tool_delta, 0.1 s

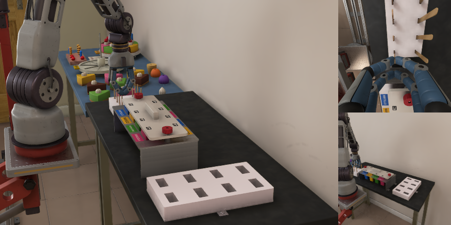R -179 572 1784, 0 100 0, 95 0 30, 0, tips 18 -5 146, 18 7 146, -18 4 146, -18 -6 145. Camera 698, 0 35 94, 100 1 0

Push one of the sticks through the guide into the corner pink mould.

R500500463500500500500t500522485i500467477m500469478r500532479
